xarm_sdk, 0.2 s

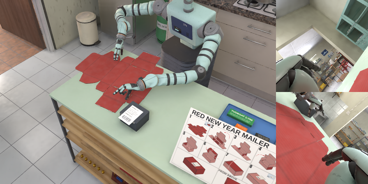R 568 -175 50, 21 12 -97, 86 45 24, 81, tips 13 -10 103, 18 89 104, 3 90 105. L 814 135 72, 68 -22 -70, -67 23 -71, 60, tips 13 11 103, 13 -88 104, 5 -37 63. Base. Camera 1414 921 1102, -48 -51 -71, -73 68 1
right.set_servo_cartesian([568.4, -175.0, 50.2, 165.9, -0.2, 117.4])
right.set_gripper_position(850)
right.move_thumb(12.9, -10.1, 103.0)
right.move_index(17.8, 89.1, 104.2)
right.move_middle(3.4, 89.7, 105.2)
left.set_servo_cartesian([813.7, 135.1, 72.5, -134.8, 0.6, -108.4])
left.set_gripper_position(635)
left.move_thumb(12.8, 10.6, 103.0)
left.move_index(12.9, -87.6, 104.3)
left.move_middle(4.9, -36.8, 62.6)
base.move(0.0, 0.0, 0.0)

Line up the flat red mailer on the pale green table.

right.set_servo_cartesian([568.3, -175.3, 50.0, 165.9, -0.3, 117.5])
right.set_gripper_position(848)
right.move_thumb(12.8, -10.7, 102.9)
right.move_index(17.8, 89.0, 104.3)
right.move_middle(3.4, 89.6, 105.3)
left.set_servo_cartesian([828.1, 140.2, 69.5, -133.2, 0.1, -105.5])
left.move_thumb(13.0, 9.8, 103.4)
left.move_index(13.6, -89.1, 104.2)
left.move_middle(4.7, -36.4, 62.0)
base.move(0.0, 0.1, 0.0)
